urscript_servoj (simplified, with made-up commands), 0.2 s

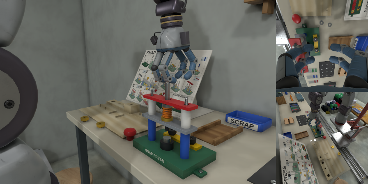R joints -11 11 118 -4 46 14, 745 73 1004, 9 -4 -100, 100 -1 9, 39, tips 19 -28 131, 18 28 131, -18 27 130, -18 -28 130. Torso joints 374. Camera 325 -316 1104, 57 79 -22, 81 -59 -2
servoj([-0.1927, 0.1913, 2.0672, -0.0783, 0.8055, 0.2524])
rq_move(176)
set_thumb([0.019, -0.028, 0.131])
set_index([0.018, 0.028, 0.131])
set_middle([-0.018, 0.027, 0.130])
set_ring([-0.018, -0.028, 0.130])
set_torso([0.374])

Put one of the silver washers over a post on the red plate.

servoj([-0.2332, 0.3439, 1.9625, -0.1085, 0.8118, 0.3210])
rq_move(175)
set_thumb([0.019, -0.027, 0.131])
set_index([0.018, 0.027, 0.131])
set_middle([-0.018, 0.027, 0.131])
